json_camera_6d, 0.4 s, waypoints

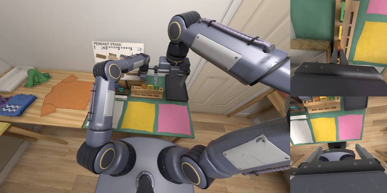R 110 -67 457, 0 57 82, 100 7 -5, 110. L -10 -124 833, 0 57 82, -9 82 -57, 7. Base. Head 5 55. Camera 758, 0 -57 -82
{"right": {"position": [0.110, -0.067, 0.457], "rotation": [0.089, -0.816, 0.571, 0.996, 0.072, -0.051], "gripper": 0.110}, "left": {"position": [-0.010, -0.124, 0.833], "rotation": [0.996, 0.073, -0.049, -0.087, 0.817, -0.570], "gripper": 0.007}, "base": [0.000, 0.000, 0.000], "head": [0.089, 0.959]}

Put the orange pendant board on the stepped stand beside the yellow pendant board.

{"right": {"position": [0.110, -0.066, 0.457], "rotation": [0.089, -0.816, 0.572, 0.996, 0.072, -0.052], "gripper": 0.110}, "left": {"position": [-0.011, -0.119, 0.838], "rotation": [0.996, 0.072, -0.050, -0.088, 0.819, -0.568], "gripper": 0.004}, "base": [0.000, 0.000, 0.000], "head": [0.089, 0.958]}
